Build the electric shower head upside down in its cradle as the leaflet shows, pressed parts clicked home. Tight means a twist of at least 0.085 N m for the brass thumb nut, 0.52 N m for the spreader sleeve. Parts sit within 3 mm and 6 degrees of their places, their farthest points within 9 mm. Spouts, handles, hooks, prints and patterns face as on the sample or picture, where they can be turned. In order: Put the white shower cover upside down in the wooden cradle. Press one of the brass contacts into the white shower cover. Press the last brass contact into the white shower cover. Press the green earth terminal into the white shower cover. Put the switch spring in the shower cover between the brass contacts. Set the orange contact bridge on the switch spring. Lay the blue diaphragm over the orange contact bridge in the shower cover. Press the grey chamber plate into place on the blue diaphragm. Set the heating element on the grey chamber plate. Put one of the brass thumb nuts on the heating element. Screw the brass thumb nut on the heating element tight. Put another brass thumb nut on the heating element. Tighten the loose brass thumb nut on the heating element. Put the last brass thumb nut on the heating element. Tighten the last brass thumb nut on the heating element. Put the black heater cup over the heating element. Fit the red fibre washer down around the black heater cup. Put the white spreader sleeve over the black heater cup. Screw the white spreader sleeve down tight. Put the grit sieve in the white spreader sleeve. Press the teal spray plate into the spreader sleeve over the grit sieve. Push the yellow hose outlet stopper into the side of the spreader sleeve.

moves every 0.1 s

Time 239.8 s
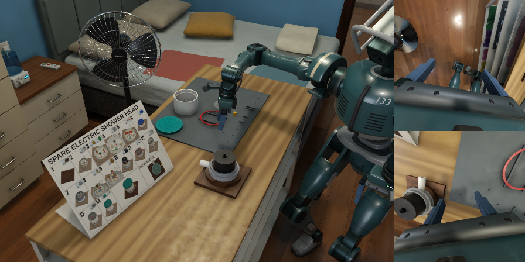C538 R528719546483598486501514599070e572677622 L629693410500600500423500564110e704640409

R499515556496504496495
R498514555496504496495
R498515555496504496495e533482522
R498516555496504496495
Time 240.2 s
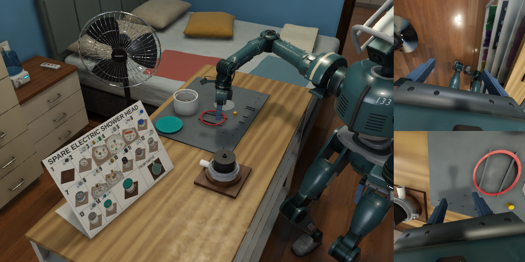C538 R527726569488597481508520598060e587667635 L629693410500600500423500564110e704640409

R499516554496504496495
R499516553497504496495
R499516551497504496495
R499516544497504497495
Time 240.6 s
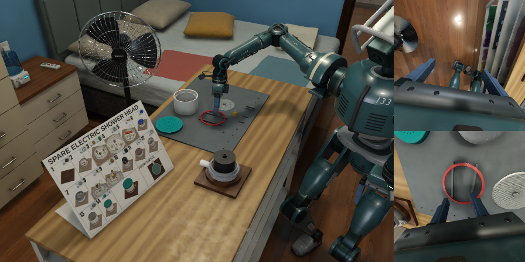C538 R527733592492597476515525596050e596663639 L629693410500600500423500564110e704640409

R499515535498503497495
R499513524499502498495
R499510512500501499495
R500507505500500500495
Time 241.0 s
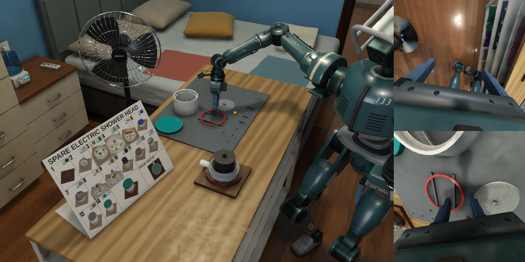C538 R526739605495596473520528594040e597662639 L629693410500600500423500564110e704640409

R500503501500500500495
R500501500500500500495
R500500500500500500495
R500500500500500500495
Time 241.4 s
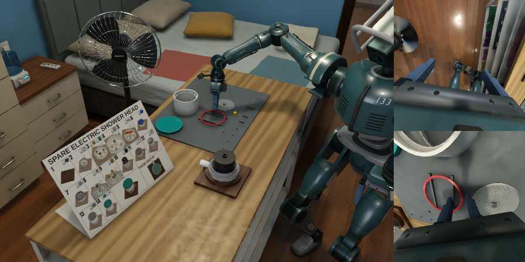C538 R526740606495596473520528594030e597663639 L629693410500600500423500564110e704640409

R500500500500500500495
R500500500500500500495
R500500500500500500495
R500500500500500500496
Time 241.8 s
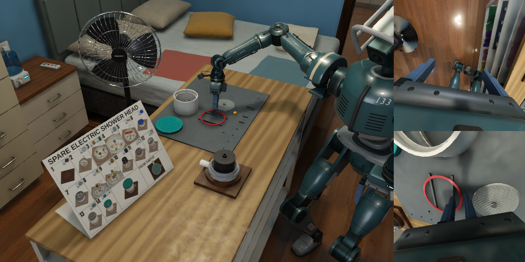C538 R526740606495596473520528594020e597663639 L629693410500600500423500564110e704640409

R500503500
R500507500
R500510500
R500510500
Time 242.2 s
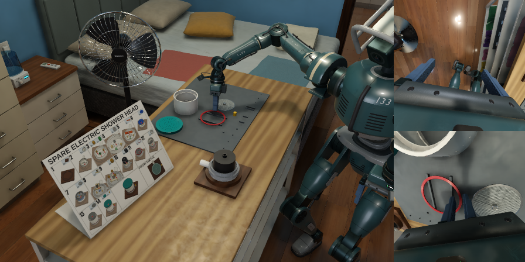C538 R526742606495596473520528594018e597663639 L629693410500600500423500564110e704640409

R500507500
R500504500
hold
hold
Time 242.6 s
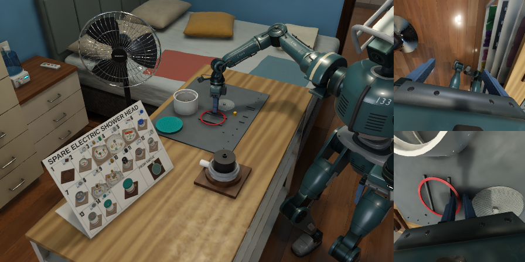C538 R526745606495596473520528594018e596663639 L629693410500600500423500564110e704640409

R500499499501500500496
hold
R500500500500500500496
hold
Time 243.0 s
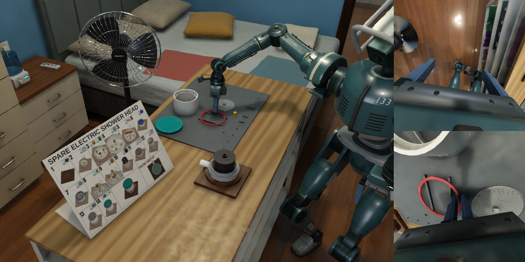C538 R526744606495596473520527594010e596663639 L629693410500600500423500564110e704640409

R499500500500500500497
hold
R500500500500500500497
hold
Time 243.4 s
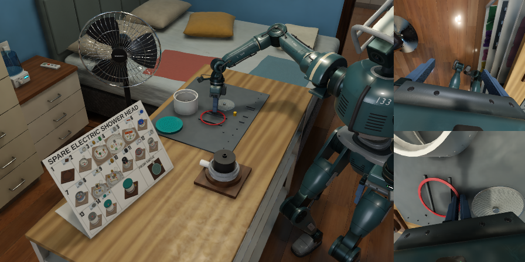C538 R526744606495596473520527594006e596663639 L629693410500600500423500564110e704640409

hold
R500500500500500500506
hold
hold
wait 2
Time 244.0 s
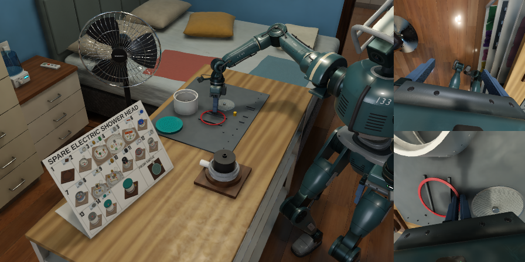C538 R526744606495596473520527594006e596663639 L629693410500600500423500564110e704640409

R500494500
R500488498e504501502
R500482492
R501479482500499500500
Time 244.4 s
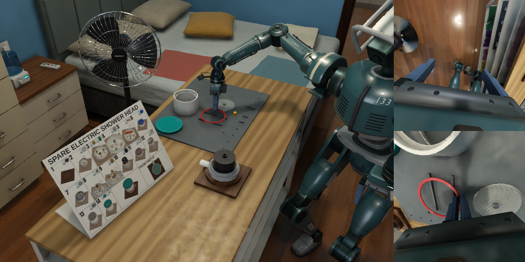C538 R526740604495596473520527594006e597663639 L629693410500600500423500564110e704640409

R502478469501498500500
R502477457502497500500
R502478451502497499500
R502480448501497499500
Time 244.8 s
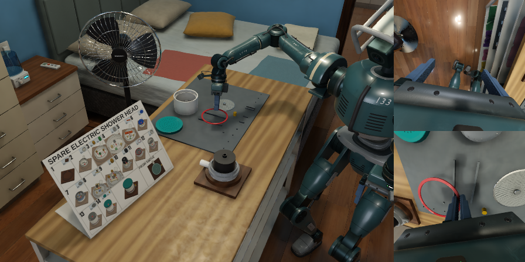C538 R527730588496597476516525596006e593664638 L629693410500600500423500564110e704640409

R503482448501497500500
R503482448502497500500
R503482447502497500500
R502483447501497500500
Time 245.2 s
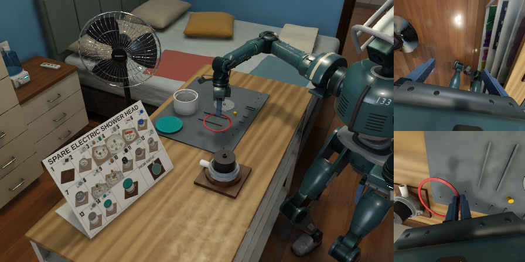C538 R528723566497598478512522597006e582670631 L629693410500600500423500564110e704640409

R502483448501497500500
R502483448502497499500
R502483447502497499500e465514461
R503484447501497500500
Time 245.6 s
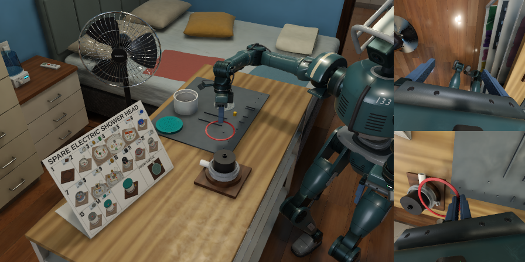C538 R529716547499598480509520598006e568678617 L629693410500600500423500564110e704639409

R503486447501497500500
R503491447502497500500
R502498452502497500500
R502505460501498500500
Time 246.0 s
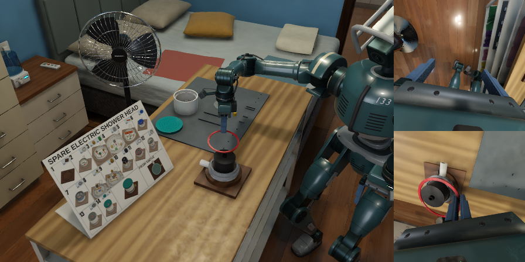C538 R530711524499599483504517598006e557681597 L629693410500600500423500564110e704639409

R501516474500499500500
R501526486
R501530495
R500528498
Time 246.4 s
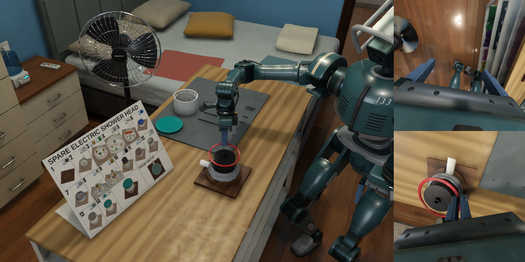C538 R531719514500599484503516599006e555685592 L629693410500600500423500564110e704639409

R500520500
R500513501
R500506501
hold
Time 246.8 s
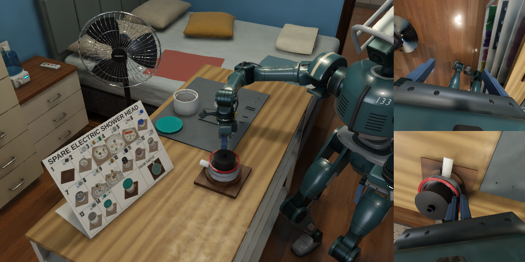C538 R531727514500599484503516599006e556687593 L629693410500600500423500564110e704639409

hold
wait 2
R500501498
R500502496
R500504496501500500500
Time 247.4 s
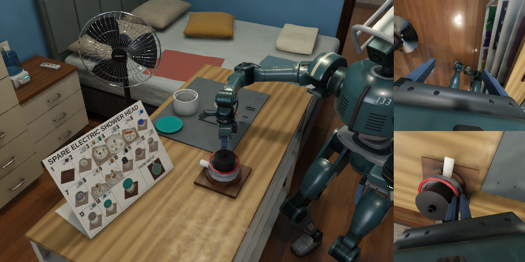C538 R531727514500599484503516599006e556687592 L629693410500600500423500564110e704639409

R500505497
R500506498
R500506500
R500506501
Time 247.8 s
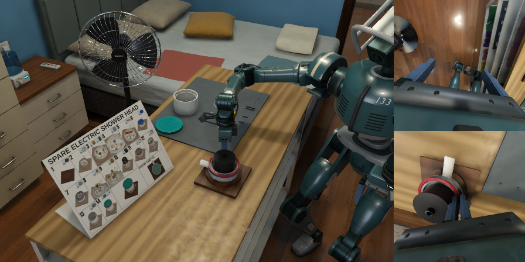C538 R531730513500599484503516599006e556688591 L629693410500600500423500564110e704639409

R500505501
R500503501
R500501501500500500510
R500500500500500500504
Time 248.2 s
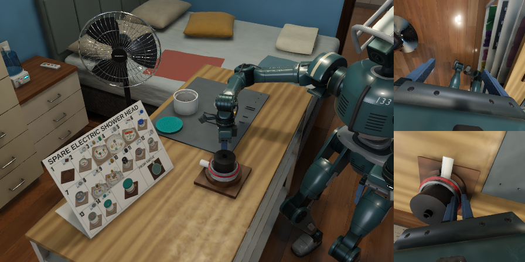C538 R531731513500599485503516599011e556689591 L629693410500600500423500564110e704639409

R500500500
hold
R500500501
hold
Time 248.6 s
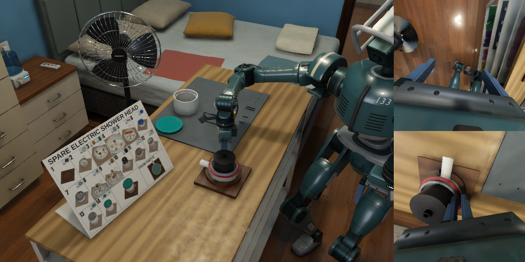C538 R531731513500599485503515599010e556689592 L629693410500600500423500564110e704639409

hold
hold
R500496503
R500492506
R500489505
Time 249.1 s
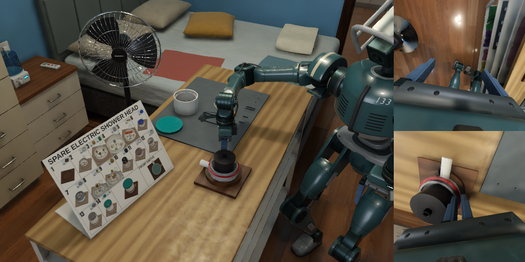C538 R531729515500599484503516599010e556688593 L629693410500600500423500564110e704639409

R500487502
R500481500
R499477502500499500500
R496480510500494501500
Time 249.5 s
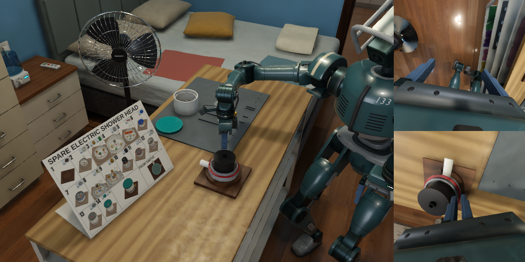C538 R531722515500599484502516599010e556686593 L629693410500600500423500564110e704639409

R492486519501489501540
R489492528501484502540
R486495535502480503540
R485497538502478503540
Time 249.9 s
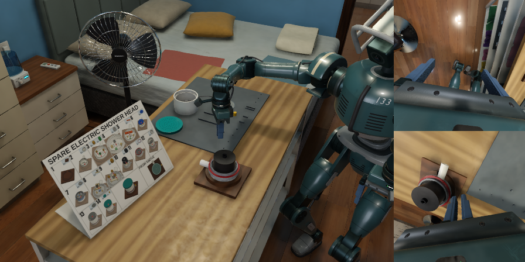C538 R526717527500599486480514597010e558683599 L629693410500600500423500564110e704639409

R485499538502478503540
R485501539502478503540
R485502539502477503540
R484502539502477502540
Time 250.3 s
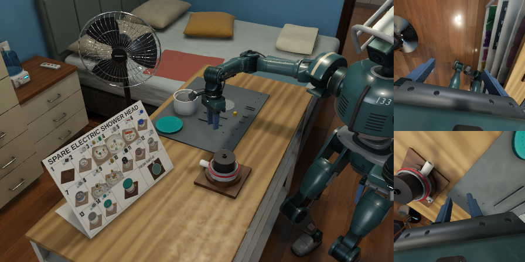C538 R520718543500599489449510586040e562681609 L629693410500600500423500564110e704639409

R484502539502478502534
R484502539502477502500
R485502539502477502500
R485502538502478502500
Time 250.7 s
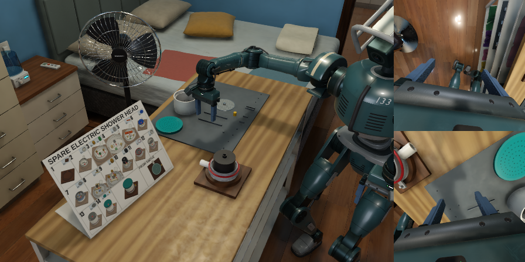C538 R513718560501600491424506565074e566679615 L629693410500600500423500564110e704639409

R485502538502478502500
R485502538501477502500
R485502539502477502500
R485502539502477501500
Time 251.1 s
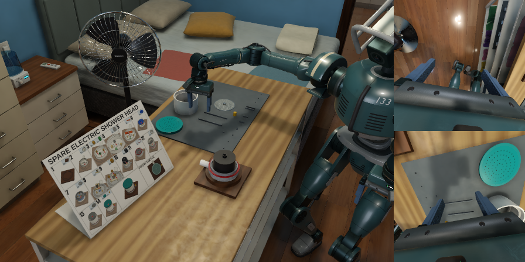C538 R507719576500600494407503537074e569677619 L629693410500600500423500564110e704639409

R485502539502477501500
R484502539502477501500
R485503539502477501500
R485503538502477501500
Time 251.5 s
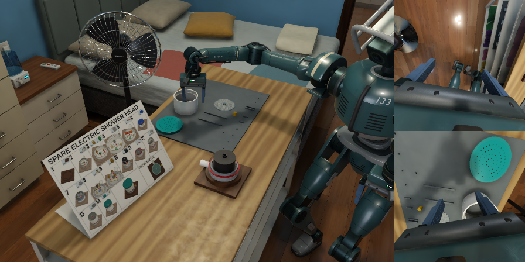C538 R500720592501600496400501504074e570677619 L629693410500600500423500564110e704639409

R485503538502478501500
R485504537502478501500
R486505534502480501500
R489506528502483500500
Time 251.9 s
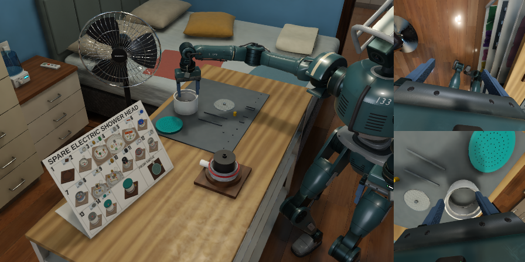C538 R494722608501600499404500474074e568678617 L629693410500600500423500564110e704639409

R491507522501487500500
R494507514501492500500
R497506507501496500500
R499504503
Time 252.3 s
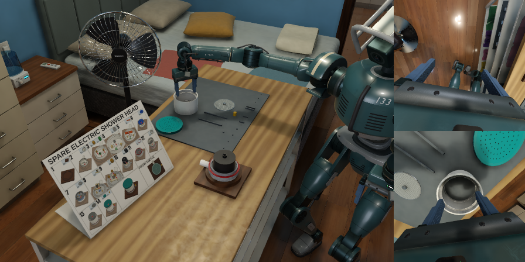C538 R491725614501600500408501461074e565678614 L629693410500600500423500564110e704639409

hold
hold
hold
hold
R500503500500500501500
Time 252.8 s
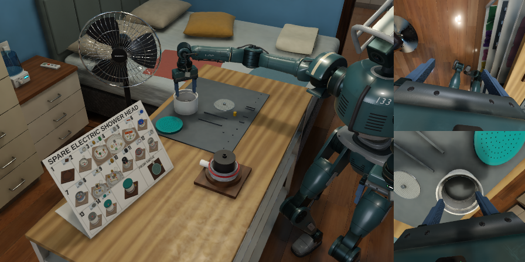C538 R491725615501600500408501461074e566678614 L629693410500600500423500564110e704639409

R500507500
R500510501500499501500
R500512501
R500509501500500501500
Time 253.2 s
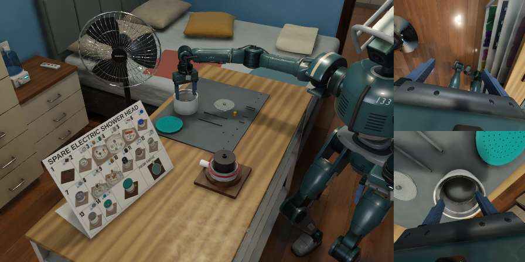C538 R491730615500600501408500460074e567679615 L629693410500600500423500564110e704639409

R500505500500500501526
R500503500
hold
hold
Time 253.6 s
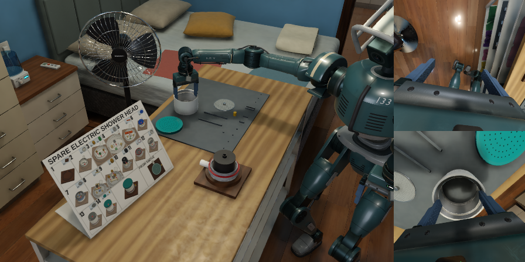C538 R491731615499600501408499460089e567679616 L629693410500600500423500564110e704639409

hold
R500501500
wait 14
R500496500
R500490499
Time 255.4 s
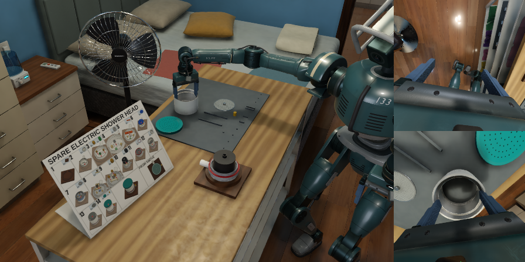C538 R491730615499600501408499460091e567679616 L629693410500600500423500564110e704639409

R502483492500496500500
R505480483500491500500
R509480472500485500500
R512482464500481500500
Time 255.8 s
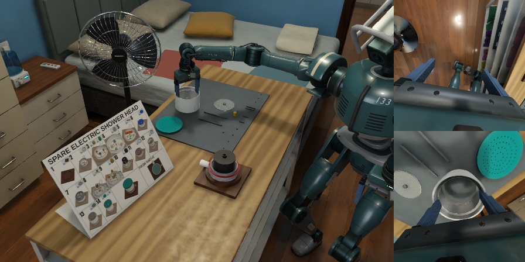C538 R494722606499600501416499446091e568678617 L629693410500600500423500564110e704639409

R514484460500479500500
R514486458500478499500
R514488459500478499500
R514489458500477500500e497498497
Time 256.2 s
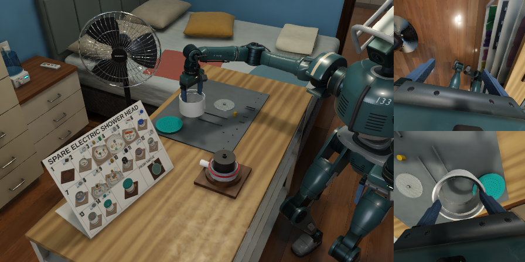C538 R500716589499600501437500422091e568677618 L629693410500600500423500564110e704639409

R514489458499477500500e494497494
R514489458499478499500
R514489458500478499500
R514489459500478500500
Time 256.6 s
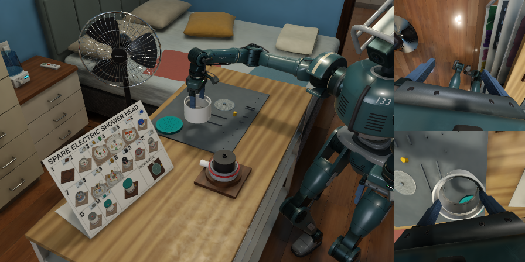C538 R506711571499600501467500406091e566677614 L629693410500600500423500564110e704640409

R514490458500478500500
R514490459500478500500
R513489459500478500500
R514489459500478499500
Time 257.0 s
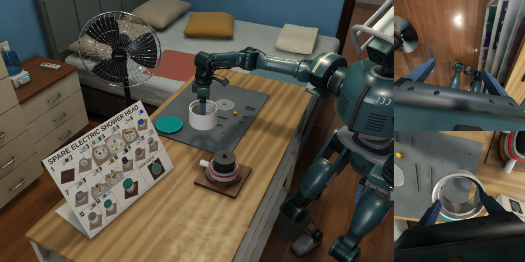C538 R511707556498600501495501400091e561677607 L629693410500600500423500564110e704639409

R514490458500478499500
R514490458500477500500e489491478
R513490459500478500500e490483480
R514489459500478500500e491480477 Le500500500
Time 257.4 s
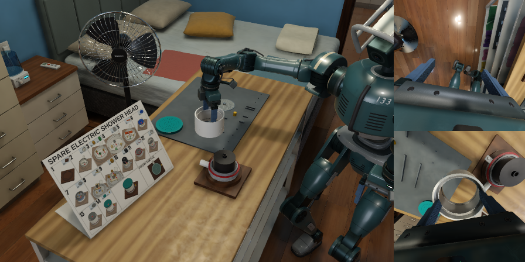C538 R518703536499600501531501405091e556674597 L629693410500600500423500564110e704639409

R514490458500478500500e492481475
R514490459500478500500e493484474
R514490459500478499500e494486472
R513492460500478499500e495485470
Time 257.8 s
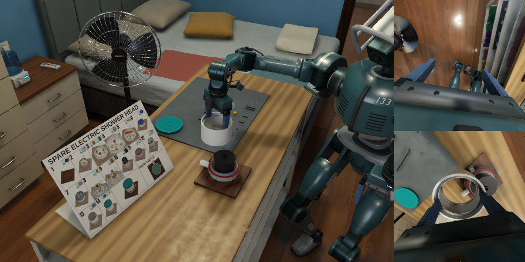C538 R523699521499600501557501418091e553667586 L629693410500600500423500564110e704639409

R512495462500480500500e496489471
R511498467500483500500e497495474
R511502468500488500500e498499475
R510507469499492500500e498502475
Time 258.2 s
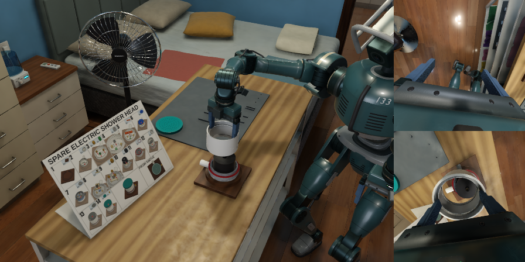C538 R529698504499600501577501436091e552664574 L629693410500600500423500564110e704639409

R508516478499494500500e499505486
R504524489500495500500
R502529497500494500500
R501528499500493500500
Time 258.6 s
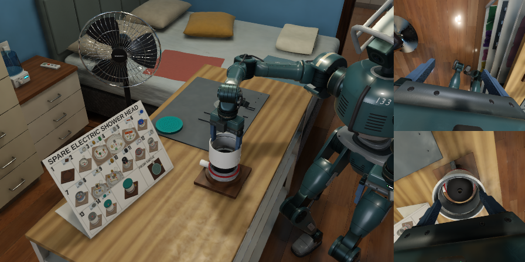C538 R530709499499600500582501443091e551667570 L629693410500600500423500564110e704640409

R500521500500494500500
R500512500
R500505500500499500500
hold
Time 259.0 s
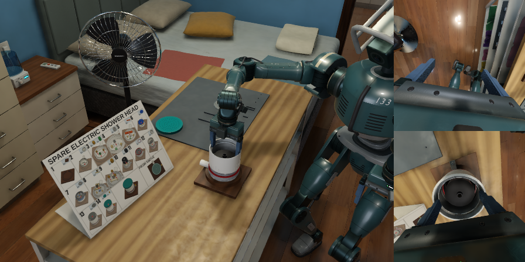C538 R530714499499600501585501447091e551670570 L629693410500600500423500564110e704640409

hold
hold
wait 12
R499504500
R499507499
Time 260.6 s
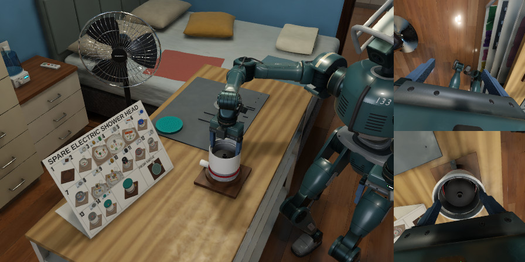C538 R530715499499600501585501447091e551670570 L629693410500600500423500564110e704640409

R500508499
R500506499
hold
R500502500500500500500
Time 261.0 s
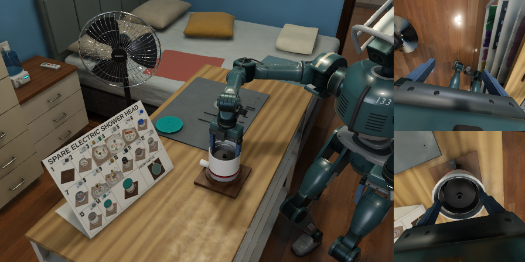C538 R530716499499600500585501447091e551671570 L629693410500600500423500564110e704640409

hold
R500502500
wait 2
R500502500500522500500
R500502500500545500500
